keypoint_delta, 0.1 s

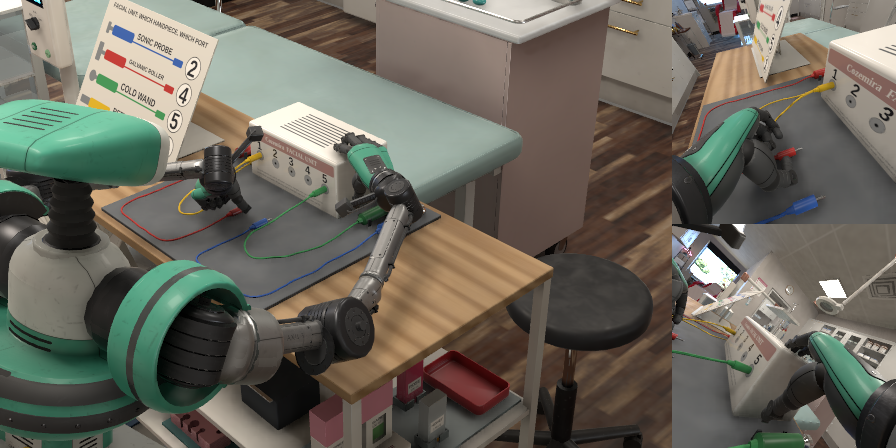R 3 940 1713, -28 66 70, -26 -75 61, 96, tips 15 -12 123, 21 106 124, 4 106 125, -13 107 122, -28 104 102. L -221 1010 1724, 35 88 32, 68 0 -74, 18, tips 17 -24 106, 17 -69 108, 6 -44 74, -10 -40 65, -22 -39 60. Base. Camera 1037, -1 52 85, 100 2 0

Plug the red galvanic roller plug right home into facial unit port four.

R500513503501498495503515491t500500500i501486504m502479502r500500500 L502510500496500504502500497t500497500i501503499m500500499r500500500l501500499 B500500500
